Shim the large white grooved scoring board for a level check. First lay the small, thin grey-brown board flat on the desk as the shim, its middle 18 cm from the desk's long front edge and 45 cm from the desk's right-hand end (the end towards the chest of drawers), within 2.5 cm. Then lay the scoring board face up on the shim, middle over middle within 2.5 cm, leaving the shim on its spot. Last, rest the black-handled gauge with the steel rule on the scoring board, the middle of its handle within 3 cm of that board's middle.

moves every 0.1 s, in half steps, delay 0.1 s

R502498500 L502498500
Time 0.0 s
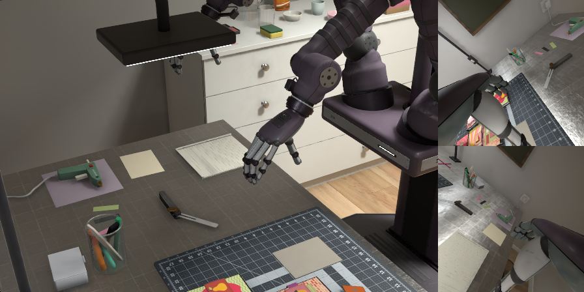C530 R480665667500600500411500455114t515476637i521609641m504609641r487610636l472611618e583582718 L527682540500600500589500545114t515524637i521391641m504391641r487390636l472389618e618584596

L504502497500504500500
L507506495500512500500
L512512490500522500500
L516518487500530500500
L519524482500538502500
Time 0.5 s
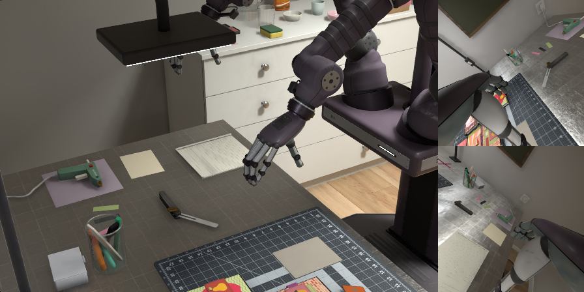C530 R480665667500600500411500455114t515476637i521609641m504609641r487610636l472611618e582582718 L529684539501600500593500536114t515524637i521391641m504391641r487390636l472389618e621584590

L521526480500544502500
L523526478500546502500
L523526478500548502500
L523526478502548502500
L521528478502548502500
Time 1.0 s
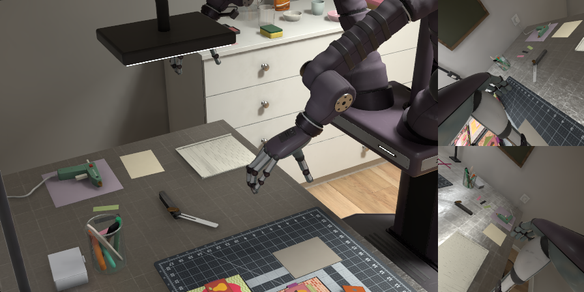C530 R480665667500600500411500455114t515476637i521609641m504609641r487610636l472611618e582582718 L532690535500600499600500505114t515524637i521391641m504391641r487390636l472389618e627588573

L521528478502548502500
L521528478500548502500
L521528478500548502500
L523528478500548502500
L523530478502548502500
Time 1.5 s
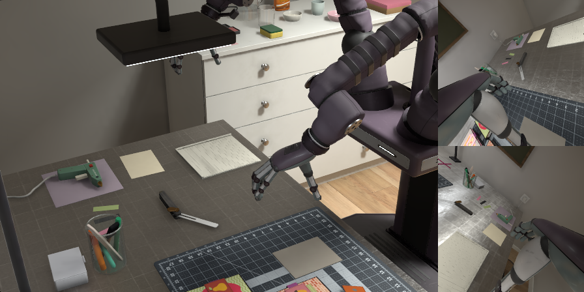C530 R480665667500600500411500455114t515476637i521609641m504609641r487610636l472611618e582582718 L536696530500600500596500472114t515524637i521391641m504391641r487390636l472389618e628595561

L523530478502548502500
L523530478502548500500
L521530478500548500500
L523530480500548500500
L521530480500548500500
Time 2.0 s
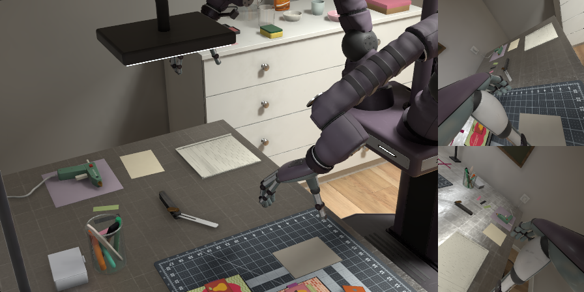C530 R480665667500600500411500455114t515476637i521609641m504609641r487610636l472611618e582582718 L540702526499600500581501442114t515524637i521391641m504391641r487390636l472389618e626604552

L521532480500548500500
L519532480500548500500
L517532483502548500500
L516532485500548500500
L516542485500542500500
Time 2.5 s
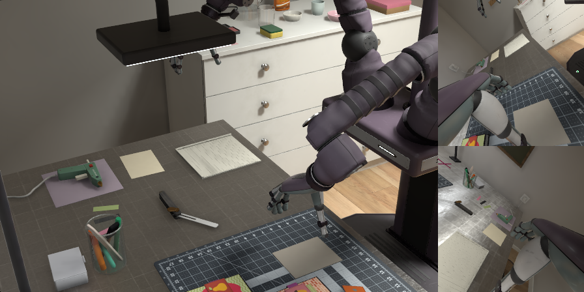C530 R480665667500600500411500455114t515476637i521609641m504609641r487610636l472611618e582582718 L544709522499600501557501418114t515524637i521391641m504391641r487390636l472389618e622613546

L516558485500530500500
L514566487500518500500
L511564492
L506546497
L504526499
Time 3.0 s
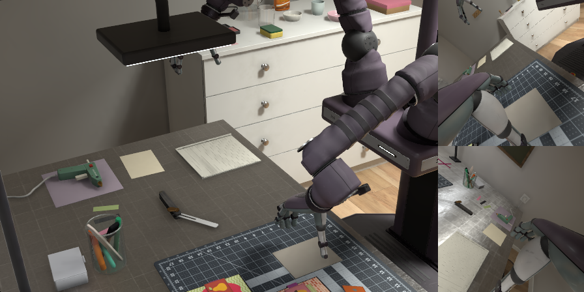C530 R480665667500600500411500455114t515476637i521609641m504609641r487610636l472611618e583582718 L546720520500600501545501411114t515524637i521391641m504391641r487390636l472389618e619622542

hold
hold
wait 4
L501496504
hold
hold
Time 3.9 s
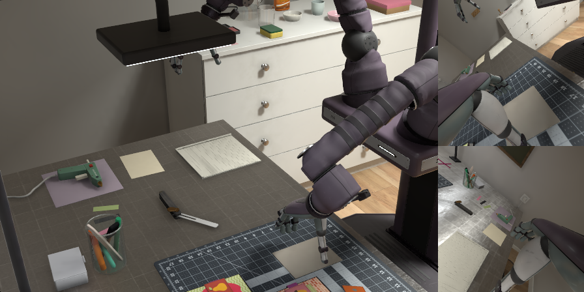C530 R480665667500600500411500455114t515476637i521609641m504609641r487610636l472611618e582582718 L546722520499600501545501411114t515524637i521391641m504391641r487390636l472389618e618622541

L502498502
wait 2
L503512504
L503526506
L503536506
L501534506
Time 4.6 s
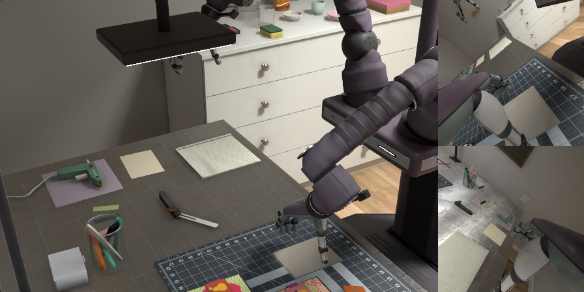C530 R480665667500600500411500455114t515476637i521609641m504609641r487610636l472611618e582582718 L546724520500600501545501411114t515524637i521391641m504391641r487390636l472389618e618624541

L501526504
L501520504
L502518502
L502516500
L502510500
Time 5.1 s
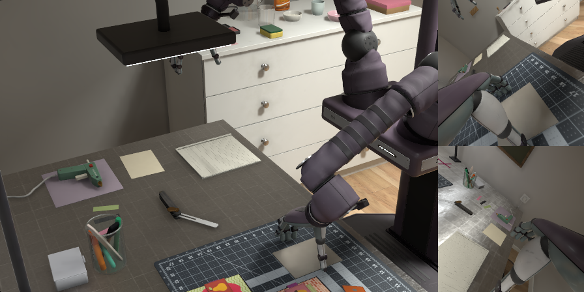C530 R480665667500600500411500455114t515476637i521609641m504609641r487610636l472611618e583582718 L546730521500600501545501411114t515524637i521391641m504391641r487390636l472389618e617626540

hold
hold
L500504502
Lt500495502i500506500m500507500r500506500l501504502
Lt500489502i500512500m500513500r500512500l501510503
L502504500t500489502i500512500m500513501r500512500l500510502
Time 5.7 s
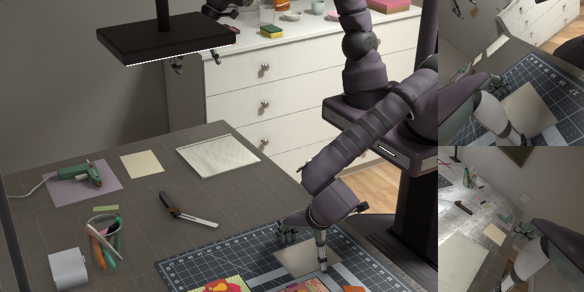C530 R480665667500600500411500455114t515476637i521609641m504609641r487610636l472611618e582582718 L546730521499600502545502411114t515522638i521394641m504393640r488394636l472392620e617627540

Lt500486501i500512500m500513501r500512500l500512500
Lt500485500i500513500m500513500r500512500l500510499
Lt500494500i500513500m500512500r500512500l500511500
Lt500499500i500501500m500501500r500502500l500502500
Lt500494501i500503500m500501500
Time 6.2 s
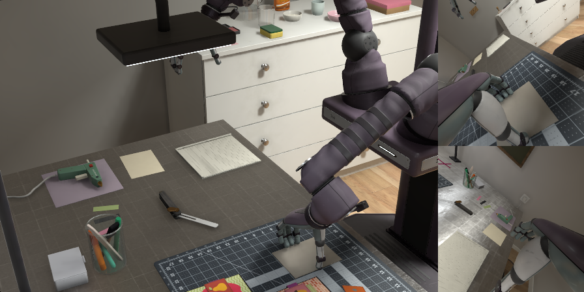C530 R480665667500600500411500455114t515476637i521609641m504609641r487610636l472611618e582582718 L546730521499600501545501411085t515509639i521409640m504407640r488415636l473411621e617626540

Lt500485502i500507500m500502500
Lt501480502i500510500m500504500
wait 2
L504502501
L504494501
L504484501
L502470502
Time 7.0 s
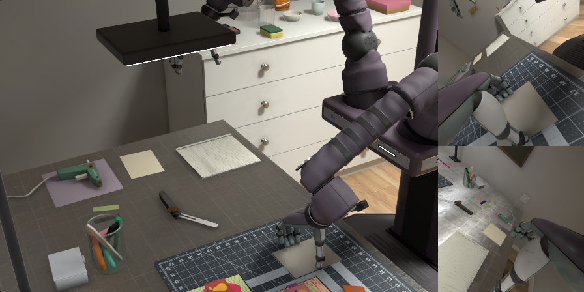C530 R480665667500600500411500455114t515476637i521609641m504609641r487610636l472611618e582582718 L546730521500600501545501411085t515506640i521408641m505405640r488411636l473409621e617626540

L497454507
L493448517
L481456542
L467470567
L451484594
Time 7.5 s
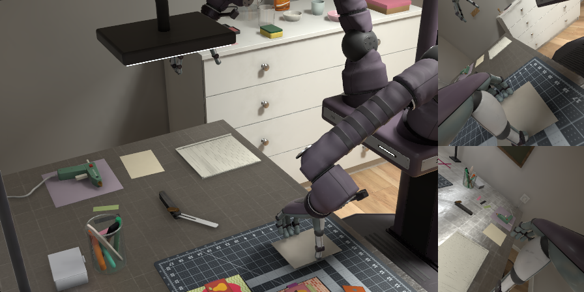C530 R480665667500600500411500455114t515476637i521609641m504609641r487610636l472611618e583582718 L545722524499600501545501411085t515506640i521408641m505405640r488411636l473409621e618620543

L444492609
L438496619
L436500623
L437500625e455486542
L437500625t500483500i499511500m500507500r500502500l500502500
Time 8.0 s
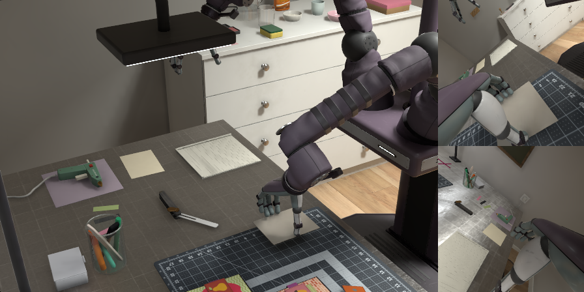C530 R480665667500600500411500455114t515476637i521609641m504609641r487610636l472611618e582582718 L533721546500600501545501411067t516494641i521416640m504409640r488411636l473409621e611616550

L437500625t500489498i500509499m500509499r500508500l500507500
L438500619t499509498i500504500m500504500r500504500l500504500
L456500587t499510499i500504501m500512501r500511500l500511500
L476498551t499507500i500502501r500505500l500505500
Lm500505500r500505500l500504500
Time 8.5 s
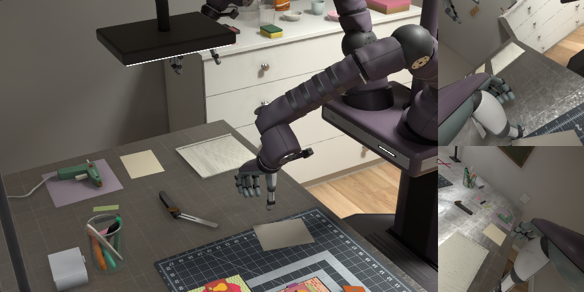C530 R480665667500600500411500455114t515476637i521609641m504609641r487610636l472611618e583582718 L521721568500600501545501411055t515493640i521425641m504422641r488422636l473420621e603615558

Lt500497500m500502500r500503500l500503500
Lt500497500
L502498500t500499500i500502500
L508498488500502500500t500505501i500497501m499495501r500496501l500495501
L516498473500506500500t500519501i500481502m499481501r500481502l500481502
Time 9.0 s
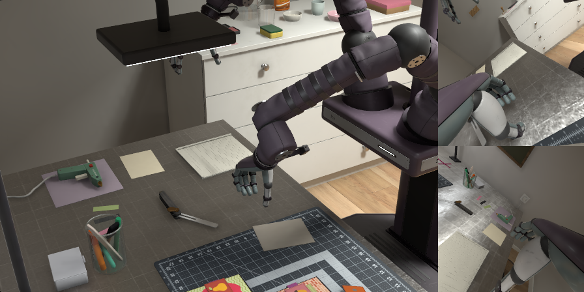C530 R480665667500600500411500455114t515476637i521609641m504609641r487610636l472611618e583582718 L520721569500600501545501411050t515491640i521427641m504426641r488425636l473423621e603615558

L526496451500510500500t500529498i500469500m500474501r500471500l499470498
L535496431500516500500t501523497i500471498m500473498r500477500l500479497
L544496415500520500500t501515497m500483498r500484498
L550496402500522500500t500506498
L552494402500522500500l500499500
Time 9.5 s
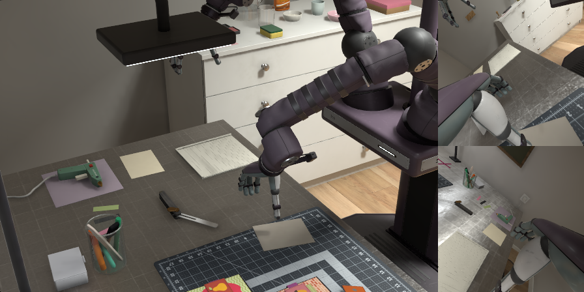C530 R480665667500600500411500455114t515476637i521609641m504609641r487610636l472611618e583582718 L526721558499600501537501407114t515524638i521391641m504391640r487392637l472393620e607617552

L547494407500522500500
L539494424500518500500l500498499
L532496440500514500500l500497498
L522498462
Ll500499500
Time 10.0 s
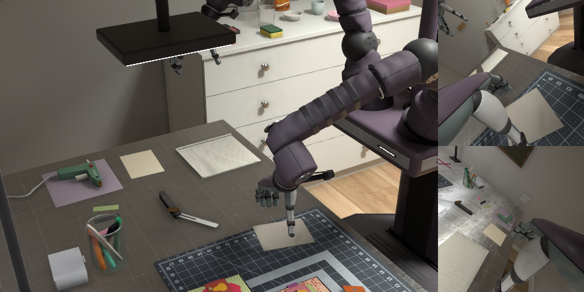C530 R480665667500600500411500455114t515476637i521609641m504609641r487610636l472611618e583582718 L534720541499600501524501403114t515525637i521391640m504390640r487390636l472390618e610621547

Ll500499500
hold
hold
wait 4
L502500500
L502514500500502500500
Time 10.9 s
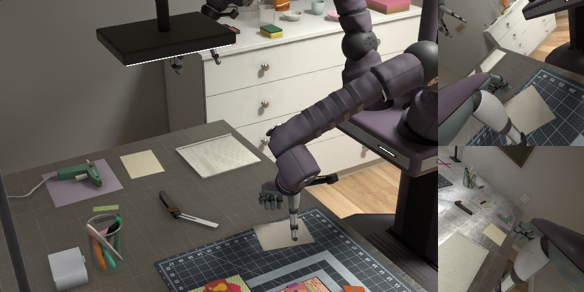C530 R480665667500600500411500455114t515476637i521609641m504609641r487610636l472611618e583582718 L535720540499600501523501403114t515524637i521391640m504390640r487390636l472389618e610622547

L502532500
L502544500
L502546500
L502536502
L502528502
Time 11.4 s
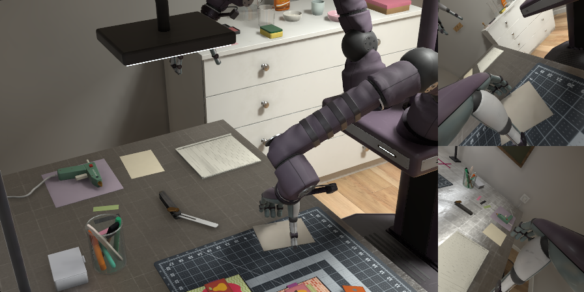C530 R480665667500600500411500455114t515476637i521609641m504609641r487610636l472611618e583582718 L535728540500600501522501403114t515524637i521391640m504390640r487390636l472389618e608626546

L502520502
L502518502
hold
hold
hold
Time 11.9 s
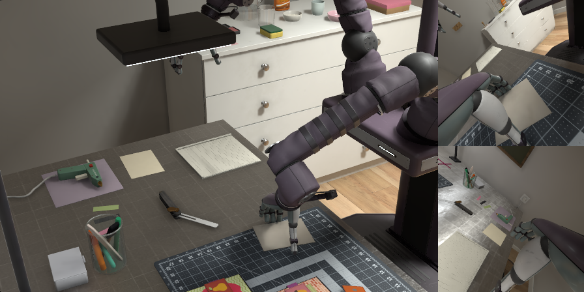C530 R480665667500600500411500455114t515476637i521609641m504609641r487610636l472611618e583582718 L535731540499600502522502403114t515524637i521390640m504390640r487390636l472389618e607628545

Lm500500501
Lt500489503i500508500m500508501r500507500l501505503
L500504502t500483503i500513501m500513501r500512500l501511503
L500504502i500513500r500512500
L501504506i500512500m500513500r500512500l500511500
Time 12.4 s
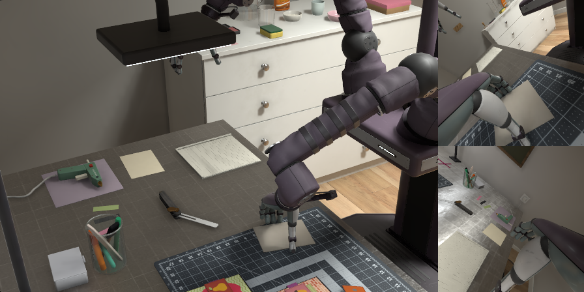C530 R480665667500600500411500455114t515476637i521609641m504609641r487610636l472611618e582582718 L535730540499600502522502403099t515513639i521400641m504398640r488402636l473399621e607628545

L501506508i500512500m500512500r500512500l500510499
L500506510t500507501i500513501m500513501r500512500l500510499
L500506512i500513501m500507501r500512500l500511500
Lt501498501i500502500m500499500r500498500l500499500
Lt501487504i500503500m500499500
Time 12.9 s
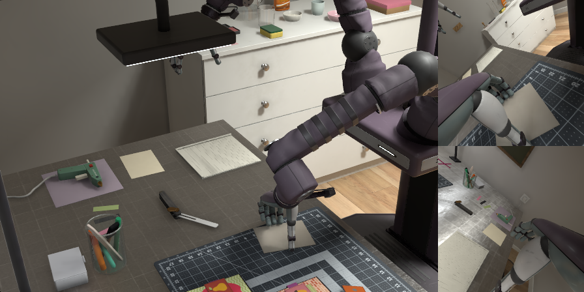C530 R480665667500600500411500455114t515476637i521609641m504609641r487610636l472611618e582582718 L534730542499600502522502403094t515520639i521413641m504410640r488418636l473414621e607627546

Lt501480505i500506500m500501500
Lt500488503i500504500m500501500
Lt500496501i500503500m500499500
Lt500495501i500501500
Lt501495501
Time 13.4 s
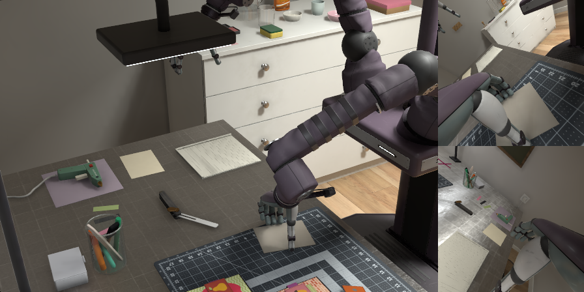C530 R480665667500600500411500455114t515476637i521609641m504609641r487610636l472611618e582582718 L534730542499600501523502403093t514517640i521411640m504408640r487412636l473409621e607627546

Lt501492502i500503501m500501501r500502500l500502500
hold
Lm500502500
Lt500496501i500501500m500501500
Lt500501500i500499500m500499500r500498500l500498500
Lt500502500i500497500m500497500r500496500l500496500
Lt500503499i500494500m500494500r500494500l500494500
Lt500504498i500485500m500489500r500487500l500487500
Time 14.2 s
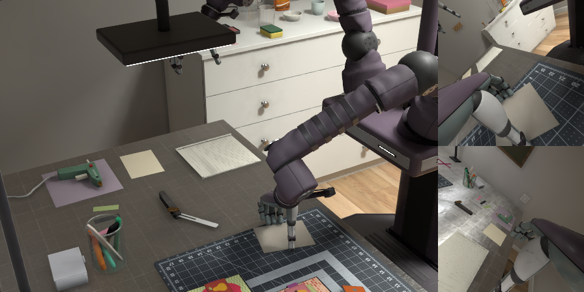C530 R480665667500600500411500455114t515476637i521609641m504609641r487610636l472611618e582582718 L534730542499600502523502403096t514519639i521411640m504405640r487409636l473407621e607627546

Lt501505498i500483500m500490500r500488500l500490501
Li500483500m500492500r500492500l500496501
Li500490499l500499500
Lt500500501i500499500m500494501l500498499
Lt500498501m500498501r500501500l500499499
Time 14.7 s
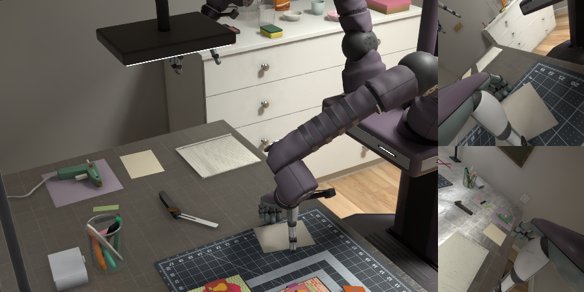C530 R480665667500600500411500455114t515476637i521609641m504609641r487610636l472611618e582582718 L534731542499600502523502403113t515523638i521391640m504399640r487397636l473396621e607627545

Lt500482502i500514501m500512501r500511500l500511500
Lt500483502m500513501l500512500
Lt500487501i500512500m500513501r500511500l500510499
Lt500503501i500512500m500507501r500512500l500511500
Lt500505500i500512500m500499500r500512500l500512500
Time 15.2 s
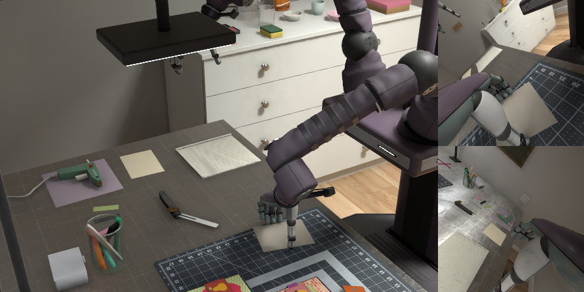C530 R480665667500600500411500455114t515476637i521609641m504609641r487610636l472611618e582582718 L534730542499600501522502403090t515512640i521409641m504407641r487413636l473412621e607627546

L504508499i500512500m500498500r500512500l500512500
Lt500497500i500502500m500501500r500497500l500496500
R502498500 Lt500487502i500504500m500505500
Lt500479503i500508499m500507499
Lt500478503i500510499m500506499
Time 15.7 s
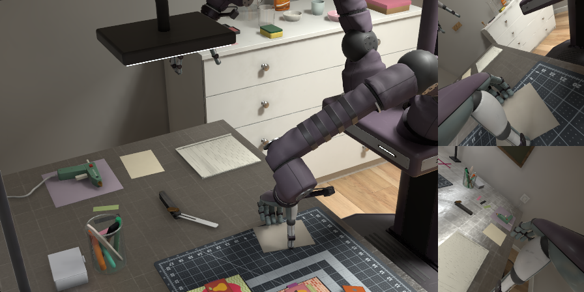C530 R480665667500600500411500455114t515476637i521609641m504609641r487610636l472611618e582582718 L534730542499600501523501403085t515511640i521412640m504409640r487416636l473413621e607626546

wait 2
L504502499
L504496499
L504486499
L502474502
L499456506
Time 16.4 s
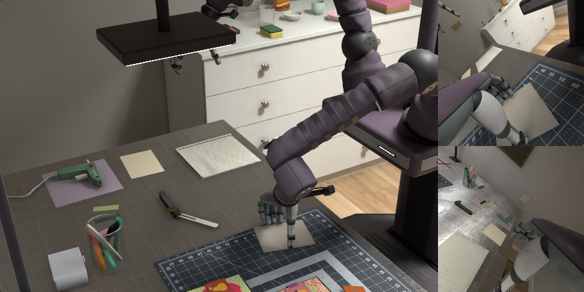C530 R480665667500600500411500455114t515476637i521609641m504609641r487610636l472611618e583582718 L534729542500600501523501403084t514509641i521411640m504409640r487415636l473413621e608625546

L495446515
L482454538
L470470562
L455484589
L446492607
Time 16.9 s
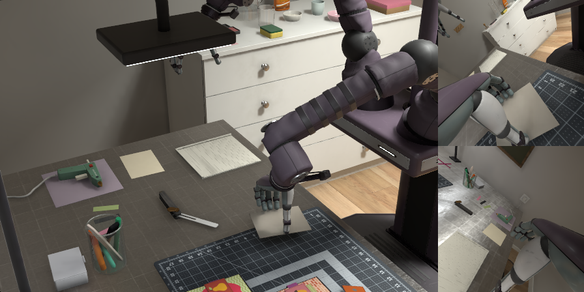C530 R480665667500600500411500455114t515476637i521609641m504609641r487610636l472611618e583582718 L530721550500600501523501403084t514509641i521411640m504409640r487415636l473413621e607621550

L441498618
L440500622
L438500623
L438500623
L440500620
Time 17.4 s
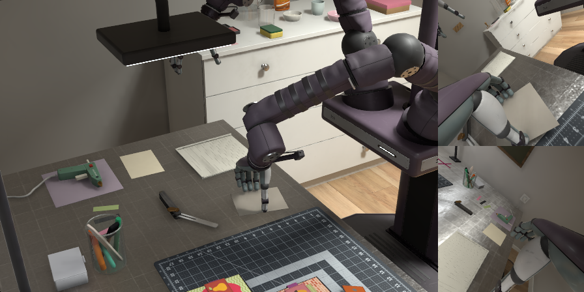C530 R480665667500600500411500455114t515476637i521609641m504609641r487610636l472611618e583582718 L518721574500600501523501403084t514509641i521411640m504409640r487415636l473413621e598620558

L443502614e447508556
L452512598
L462524576
L478536547
L490542522
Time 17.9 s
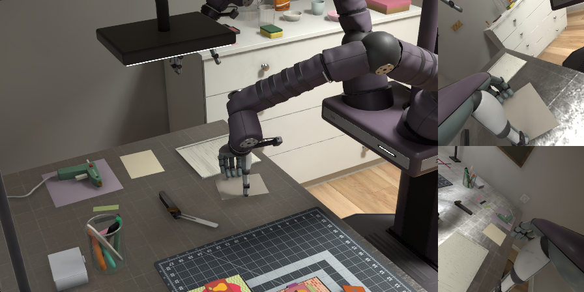C530 R480665667500600500411500455114t515476637i521609641m504609641r487610636l472611618e583582718 L508725593500600501522501403084t514509641i521411640m504409640r487415636l473413621e589623567

L499536506
L502530502
hold
L502508500
hold
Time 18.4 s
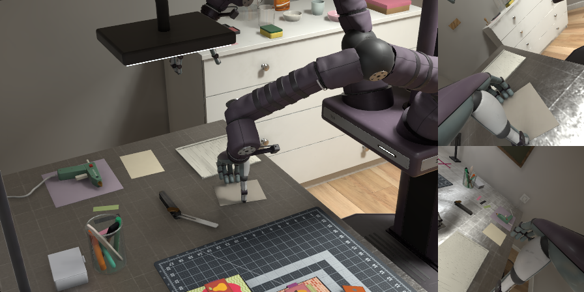C530 R480665667500600500411500455114t515476637i521609641m504609641r487610636l472611618e583582718 L508730594500600501523501403084t514509641i521411640m504409640r487415636l473413621e587626567

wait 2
Lt501483502l500499500
L502498500t501488502i500507500m500503500r500497500l500497500
L502496500t501496500i500499500m500499500r500492500l500494500
L502494500t501502499i500494500m500496500r500490500l500494500
L502490500i500494500l500494500
L502486500t500504499i500505500m500505500r500505500l500504500
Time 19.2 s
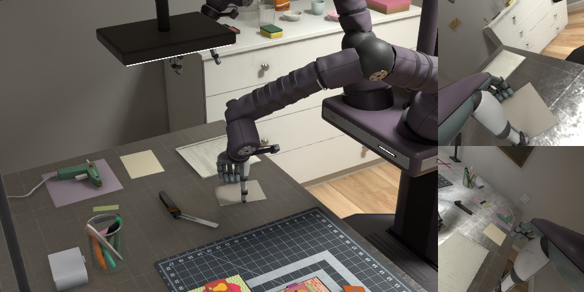C530 R480665667500600500411500455114t515476637i521609641m504609641r487610636l472611618e583582718 L508730594500600501522501403089t515510640i521406640m504405640r487405636l473405621e587626567

L502470500i500505500m500505500r500505500l500504500
R502500500 L500452502t500501500i500505500m500505500r500505500l500504500
R502516502 L500436512507498503500t500499500i500501500m499500500r500504500l500502500
R501538506 L499432527513494506500t500491501i500504500m500502500
R498568511500502502500 L497444541526490508500t500495500i500502500m500503500
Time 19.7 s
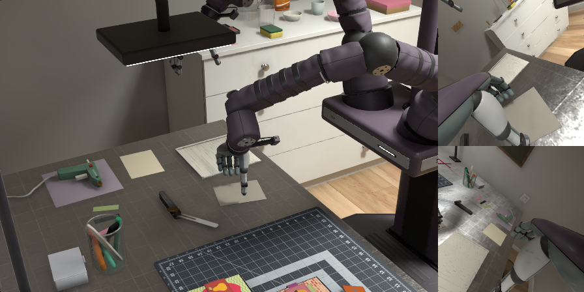C530 R479667668500600500411500455114t515476637i521609641m504609641r487610636l472611618e582582718 L507721595498600504523504403082t515509640i521413640m504411640r487414636l473411621e590621567

R497592515498502502500 L495460552535488512500t500496500
R495612517499502504500 L494474558541486515500t500497499m500502500
R495618517499502504500 L492480560541484515500t500496500
R498598513498502502500 L495486552535488512500t500497500i500503500m500502500
R503574508 L496490537526490510500t500490501i500507500m500504500
